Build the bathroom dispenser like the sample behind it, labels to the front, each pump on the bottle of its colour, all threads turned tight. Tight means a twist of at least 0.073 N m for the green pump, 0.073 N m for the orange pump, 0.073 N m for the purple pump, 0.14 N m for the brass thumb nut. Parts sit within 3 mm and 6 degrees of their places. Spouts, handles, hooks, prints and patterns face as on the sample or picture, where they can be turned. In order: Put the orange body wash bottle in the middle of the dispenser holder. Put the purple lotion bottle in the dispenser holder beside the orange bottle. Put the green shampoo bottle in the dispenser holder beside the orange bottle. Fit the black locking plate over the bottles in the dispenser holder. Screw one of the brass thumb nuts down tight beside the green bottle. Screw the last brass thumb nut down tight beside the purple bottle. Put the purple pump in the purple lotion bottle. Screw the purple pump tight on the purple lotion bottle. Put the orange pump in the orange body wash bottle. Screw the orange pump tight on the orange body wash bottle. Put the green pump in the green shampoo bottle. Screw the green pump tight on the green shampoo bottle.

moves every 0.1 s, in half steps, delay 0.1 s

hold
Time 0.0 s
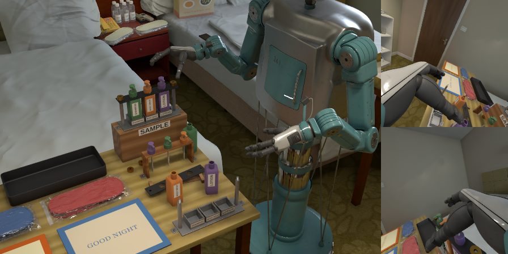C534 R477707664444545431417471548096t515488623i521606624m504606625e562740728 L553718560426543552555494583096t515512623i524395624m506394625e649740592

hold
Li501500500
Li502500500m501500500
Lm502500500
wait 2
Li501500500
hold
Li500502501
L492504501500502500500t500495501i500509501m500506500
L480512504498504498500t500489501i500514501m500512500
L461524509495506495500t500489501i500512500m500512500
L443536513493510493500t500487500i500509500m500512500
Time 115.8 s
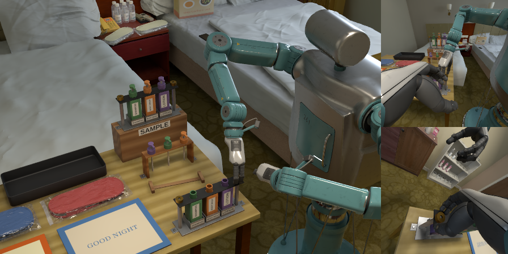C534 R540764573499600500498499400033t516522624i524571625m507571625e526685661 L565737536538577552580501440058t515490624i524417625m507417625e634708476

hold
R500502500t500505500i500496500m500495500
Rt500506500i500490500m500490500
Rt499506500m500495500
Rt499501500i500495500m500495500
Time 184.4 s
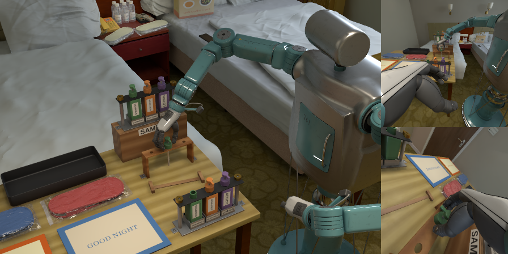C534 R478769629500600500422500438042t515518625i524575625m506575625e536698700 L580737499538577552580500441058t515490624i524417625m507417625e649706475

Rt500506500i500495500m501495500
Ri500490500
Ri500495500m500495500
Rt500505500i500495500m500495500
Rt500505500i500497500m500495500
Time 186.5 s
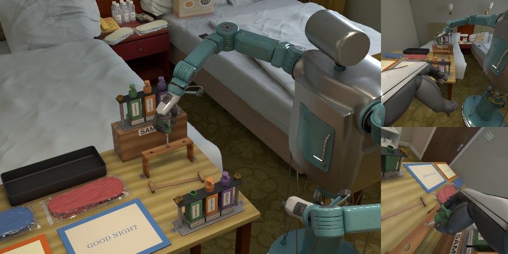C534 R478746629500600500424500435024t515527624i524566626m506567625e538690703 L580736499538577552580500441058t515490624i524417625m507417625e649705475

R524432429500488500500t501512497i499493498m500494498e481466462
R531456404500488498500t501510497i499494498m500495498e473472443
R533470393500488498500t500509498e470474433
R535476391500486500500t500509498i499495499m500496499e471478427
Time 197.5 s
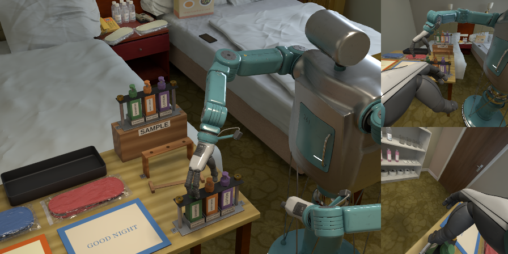C534 R513740532517597483429500429080t515499625i524594625m507594625e532687631 L580737499538577552580500441058t515490624i524417625m507417625e648705475

R553476455477528481500
R551478457478526483500
R547480460478526485500
R538482467482522488500e510490487
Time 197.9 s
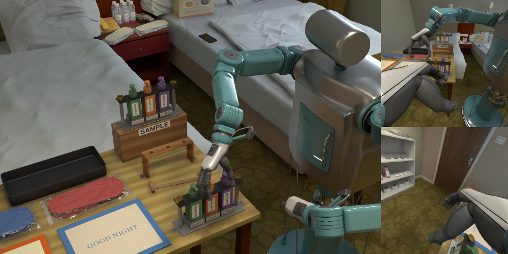C534 R524735523524590464417500444080t515499625i524594625m507594625e534686627 L580737499538577552580500441058t515490624i524417625m507417625e648705475

R527488477487514492500e509490489
R515492488493508495500e505494491
R505498495
hold
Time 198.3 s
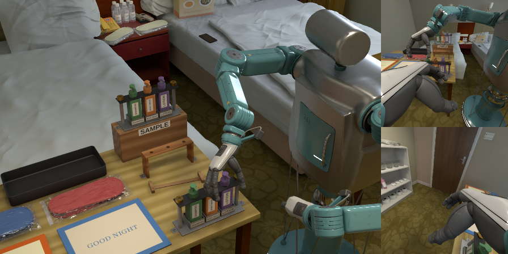C534 R528733519524587457413500451080t515499625i524594625m507594625e535684625 L580737499538577552580500441058t515490624i524417625m507417625e648706475

hold
hold
hold
hold
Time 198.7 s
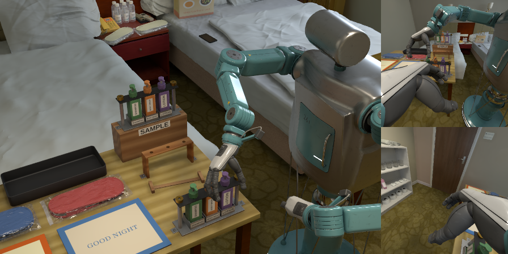C534 R528733519525587457413500450080t515499625i524594625m507594625e535684625 L580736499538577552580500441058t515490624i524417625m507417625e649705475

hold
hold
hold
hold
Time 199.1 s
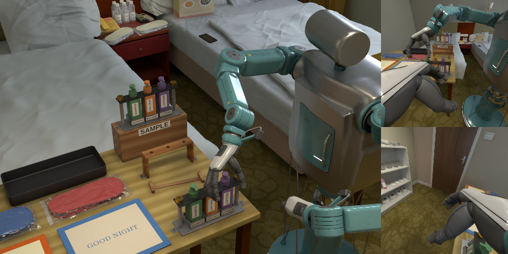C534 R528733519525587457413500450080t515499625i524594625m507594625e535684625 L580737499538577552580500441058t515490624i524417625m507417625e649706475

done
